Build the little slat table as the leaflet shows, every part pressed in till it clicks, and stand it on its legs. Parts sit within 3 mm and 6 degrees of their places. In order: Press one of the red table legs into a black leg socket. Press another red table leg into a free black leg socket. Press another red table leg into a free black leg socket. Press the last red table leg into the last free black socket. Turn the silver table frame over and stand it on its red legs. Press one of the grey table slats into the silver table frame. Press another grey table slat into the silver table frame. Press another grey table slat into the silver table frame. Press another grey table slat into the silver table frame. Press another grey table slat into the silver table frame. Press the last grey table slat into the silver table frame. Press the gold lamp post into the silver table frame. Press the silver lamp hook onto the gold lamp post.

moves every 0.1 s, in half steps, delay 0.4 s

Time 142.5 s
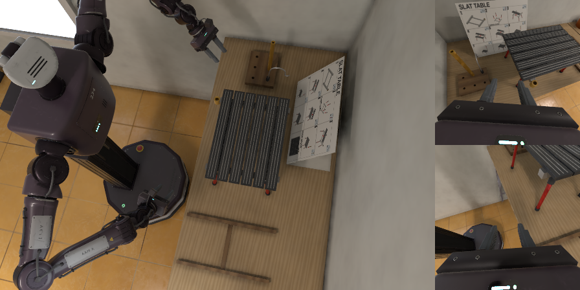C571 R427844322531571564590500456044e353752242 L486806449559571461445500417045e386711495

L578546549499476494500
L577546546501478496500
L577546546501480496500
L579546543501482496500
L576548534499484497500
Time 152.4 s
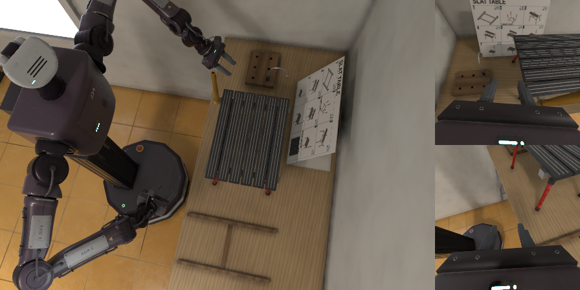C571 R427844322531571563590500456044e353752242 L499823443570568477468501405045e397739500

L553574528502464501500
L552574527503464502500
L553572525503466502500
L552570523503472499500
L549562520501478498500
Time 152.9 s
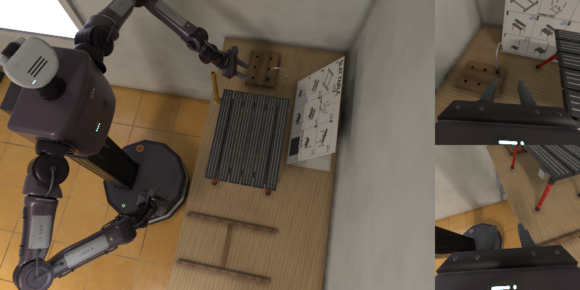C571 R427844322531571563590500456044e353752242 L516845452573569503502502400045e408764492

L538546515500488500500
L528528512500496500500
L514512507501498498500
hold
hold
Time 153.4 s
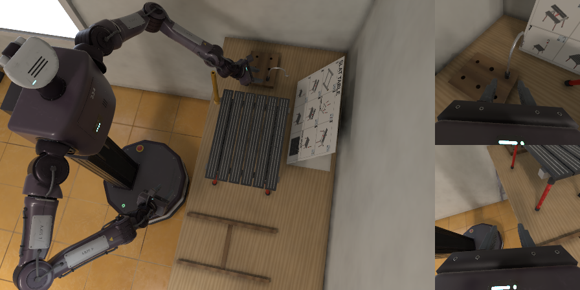C571 R427844322531571563590500456044e353752242 L529863458569570521525504403045e419781478

hold
L509508501
L522520503
L528524504
L529524507500502500460
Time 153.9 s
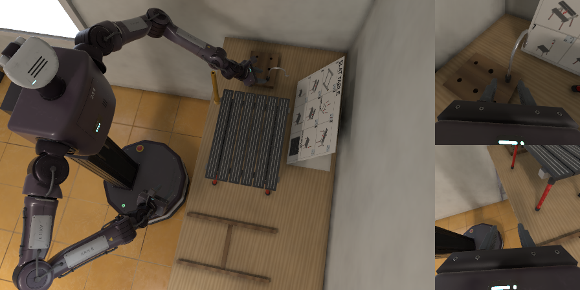C571 R426844322531571563590500456044e353752242 L531865458569569522526504404045e420782476

L523522508500500500460
L517516507500500500460
L508508503
L500500500500500500471
hold
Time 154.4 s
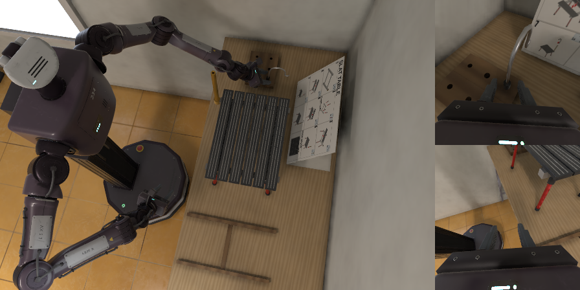C571 R427844322531571563590500456044e353752242 L539872460569569521526504403044e426786467

hold
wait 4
L498478499
L500454500
L499430497500502500500
L496420495500508500500
